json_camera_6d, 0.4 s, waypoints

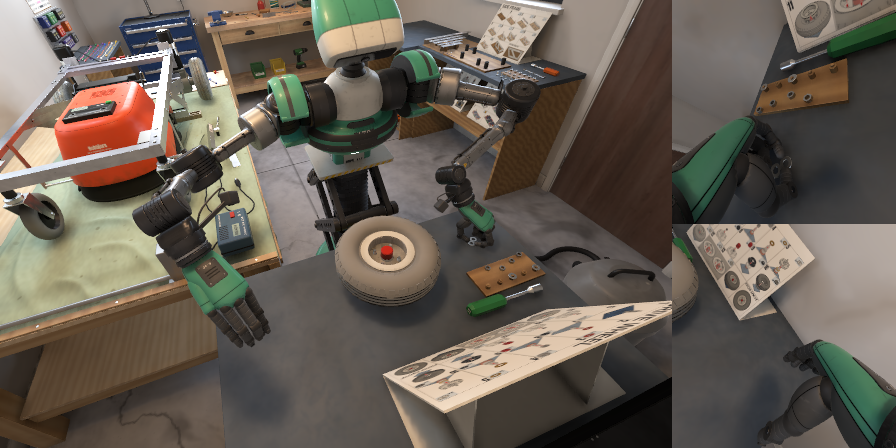R -167 160 572, 7 73 68, 73 43 -53, 95, tips 15 -8 124, 21 102 126, 4 102 125, -12 103 122, -27 100 104. L 394 58 909, 7 73 68, -81 -35 46, 5, tips 18 -32 107, 18 -60 108, 6 -44 64, -10 -41 58, -22 -41 53. Base. Camera 690, -7 -72 -69
{"right": {"position": [-0.167, 0.160, 0.572], "rotation": [0.676, -0.541, 0.501, 0.733, 0.426, -0.530], "gripper": 0.095, "thumb": [0.015, -0.008, 0.124], "index": [0.021, 0.102, 0.126], "middle": [0.004, 0.102, 0.125], "ring": [-0.012, 0.103, 0.122], "little": [-0.027, 0.100, 0.104]}, "left": {"position": [0.394, 0.058, 0.909], "rotation": [-0.578, 0.585, -0.569, -0.813, -0.353, 0.463], "gripper": 0.005, "thumb": [0.018, -0.032, 0.107], "index": [0.018, -0.060, 0.108], "middle": [0.006, -0.044, 0.064], "ring": [-0.010, -0.041, 0.058], "little": [-0.022, -0.041, 0.053]}, "base": [0.000, 0.000, 0.000]}

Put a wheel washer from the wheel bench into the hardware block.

{"right": {"position": [-0.166, 0.160, 0.571], "rotation": [0.676, -0.541, 0.501, 0.733, 0.426, -0.530], "gripper": 0.095, "thumb": [0.015, -0.009, 0.124], "index": [0.021, 0.102, 0.125], "middle": [0.004, 0.102, 0.125], "ring": [-0.012, 0.103, 0.122], "little": [-0.028, 0.102, 0.104]}, "left": {"position": [0.393, 0.056, 0.907], "rotation": [-0.578, 0.585, -0.569, -0.813, -0.354, 0.463], "gripper": 0.000, "thumb": [0.018, -0.035, 0.105], "index": [0.018, -0.056, 0.106], "middle": [0.006, -0.045, 0.064], "ring": [-0.010, -0.041, 0.059], "little": [-0.021, -0.040, 0.053]}, "base": [0.000, 0.000, 0.000]}
